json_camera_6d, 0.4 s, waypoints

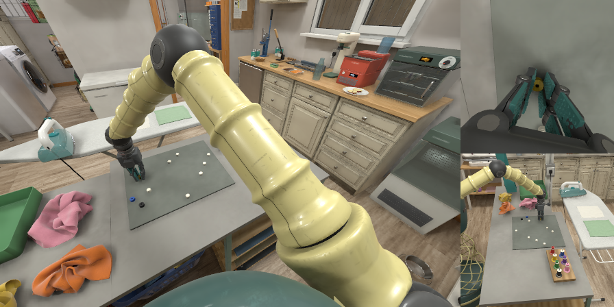R -439 102 800, 0 76 65, 95 -21 24, 16. Base. Camera 626, 0 -76 -65
{"arm": {"position": [-0.439, 0.102, 0.800], "rotation": [-0.320, -0.619, 0.717, 0.947, -0.208, 0.243], "gripper": 0.016}, "base": [0.000, 0.000, 0.000]}

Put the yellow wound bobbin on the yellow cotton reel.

{"arm": {"position": [-0.391, 0.057, 0.802], "rotation": [-0.320, -0.620, 0.717, 0.947, -0.209, 0.243], "gripper": 0.000}, "base": [0.000, 0.000, 0.000]}
